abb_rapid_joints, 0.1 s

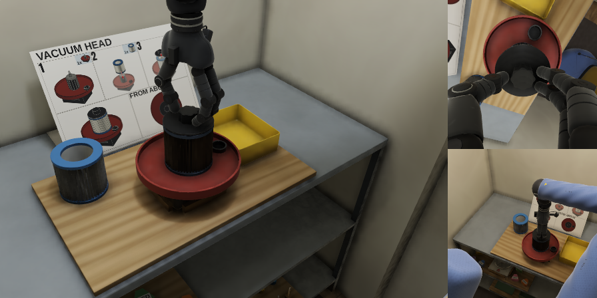R joints 126 16 -123 103 -61 29 -27, 746 -9 234, -1 0 -100, -93 -36 0, 48, tips 0 -36 177, 15 34 178, -15 35 178. Torso joints 616. Base. Camera 116 386 679, 63 -50 -59, -60 -80 5
MoveAbsJ [125.6,16.0,-123.3,102.5,-61.0,28.8,-27.0], vmax, fine, tool0;
g_MoveTo 47.7;
Set_thumb [0.0,-35.7,176.6];
Set_index [15.2,34.3,177.7];
Set_middle [-15.2,34.8,177.9];
Set_torso [615.9];
Set_base [0.0,0.0,0.0];

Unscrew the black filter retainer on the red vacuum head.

MoveAbsJ [123.5,17.1,-120.2,102.1,-64.4,27.5,-4.2], vmax, fine, tool0;
g_MoveTo 47.9;
Set_thumb [0.0,-36.0,176.6];
Set_index [15.2,34.8,177.9];
Set_middle [-15.2,35.1,177.6];
Set_torso [616.8];
Set_base [0.1,0.1,0.0];
